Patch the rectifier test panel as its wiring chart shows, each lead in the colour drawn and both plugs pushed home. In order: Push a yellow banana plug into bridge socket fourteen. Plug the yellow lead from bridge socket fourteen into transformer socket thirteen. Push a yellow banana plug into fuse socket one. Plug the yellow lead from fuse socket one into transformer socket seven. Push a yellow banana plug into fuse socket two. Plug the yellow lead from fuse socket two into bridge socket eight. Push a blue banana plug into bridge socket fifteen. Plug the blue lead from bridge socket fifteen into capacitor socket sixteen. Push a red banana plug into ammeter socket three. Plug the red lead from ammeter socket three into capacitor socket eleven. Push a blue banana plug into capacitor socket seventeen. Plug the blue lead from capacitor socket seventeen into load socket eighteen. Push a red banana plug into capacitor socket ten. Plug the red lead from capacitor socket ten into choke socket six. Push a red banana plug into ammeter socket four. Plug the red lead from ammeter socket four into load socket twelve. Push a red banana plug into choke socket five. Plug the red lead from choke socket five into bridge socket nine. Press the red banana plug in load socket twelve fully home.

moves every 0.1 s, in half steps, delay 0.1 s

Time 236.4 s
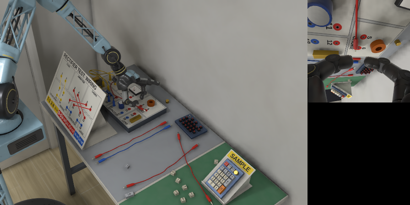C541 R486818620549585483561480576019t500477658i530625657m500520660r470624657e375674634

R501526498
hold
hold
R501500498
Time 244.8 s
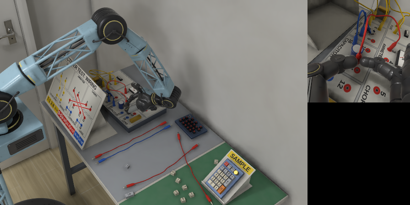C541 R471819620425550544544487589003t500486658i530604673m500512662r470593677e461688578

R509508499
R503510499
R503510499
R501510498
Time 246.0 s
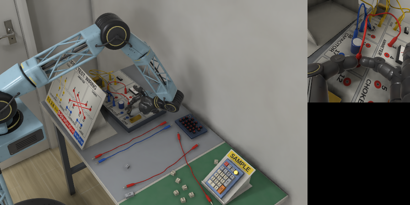C541 R473822619427551545545486588003t500486658i530602674m500512662r470594676e460688580

R499504504484506461500t500512492m500480486
R499502502482506460500t500514491m500477484
R497504501482506460500t500515490m500474481e435430535
R497504501484506461500t500517489m500471479
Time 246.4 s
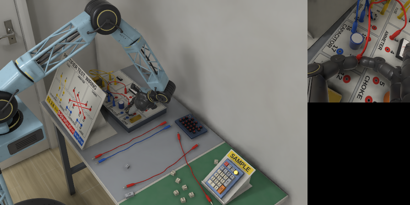C541 R473823620445573540545485588003t500486657i530602674m500512662r470594676e449673585

R497506501484506461500t500519488m500469476
R497510501484506465500
R497514501489504475500
R499518502494502487500
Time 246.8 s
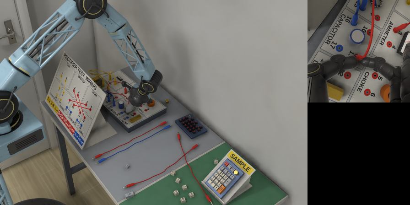C541 R473824619466587534545483588003t500486657i530602674m500513662r470594676e439663589

R499522502
R499524504
hold
hold
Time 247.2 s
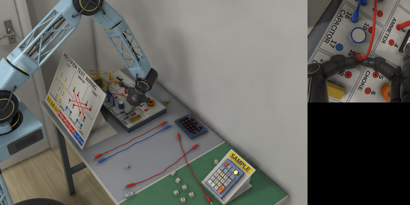C541 R474825619469589533544483588003t500487656i530602674m500513662r470594676e438663590

hold
hold
R497512503t500513493i500504497m500474483
R496510505t500505498i500502499m500490495
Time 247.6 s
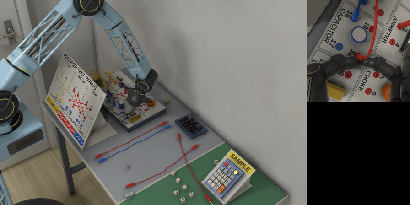C541 R474826619469589533544483588003t500487656i530602674m500513662r470594676e438663590

R496508505t500499500i500501500m500499500
R496506505m500499500
R497504503m500501500
R497498501500498500500i500499500m500501500
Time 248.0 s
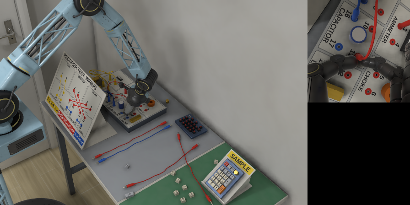C541 R474826619470589533544483588004t500485657i530602674m500513662r470595676e438663590

R506490494t500498500i500504498m500503500r500505498
R516478482t500494500i500506497m500507499r500510495e494490498
R523464474t500492501i500514490m500508499r500516491
R523452474t500494501i500514489m500505499r500517490
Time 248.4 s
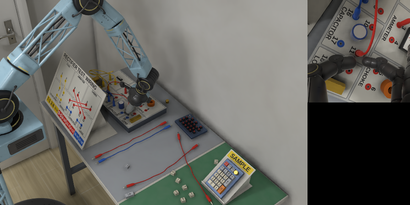C541 R476822616469589533544483588015t500481657i530608670m500519661r470604671e437661589

R523438476t500497501i500510493m500501499r500514491
R522432478r500511492
R513452485r500509493
Ri500507494
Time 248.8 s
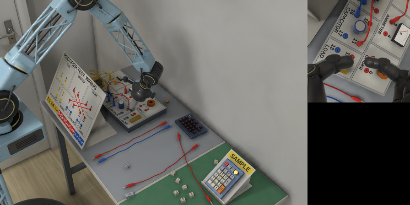C541 R480810612470589533544482588019t500478657i530617663m500521660r470620660e434654584

R500500500i500507494r500504497
hold
Rr500501499
R504492493495508503500t500496500i500501499m500503500
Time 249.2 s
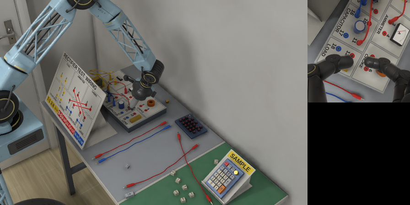C541 R480810612469589533544483588019t500478658i530624658m500521660r470625657e434654584

R511480480485520508500t500493500m500507500
R517468470479528512500t500490501m500510500r500502498
R518464464477532513500t500488502i500502498m500511500e478496522
R517468461475532511500t500488505i500502498m500511505
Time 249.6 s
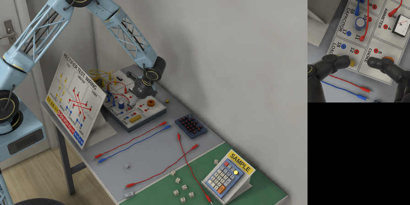C541 R483805607468591527559496581038t500469658i530623659m500530660r470622659e431653586

R511472461475532511500t500488510m500511510
R506478458475532511500t500489513m500511514
R504482451476532509500t500491513m500509513
R500486449476532509500t500495508i500503497
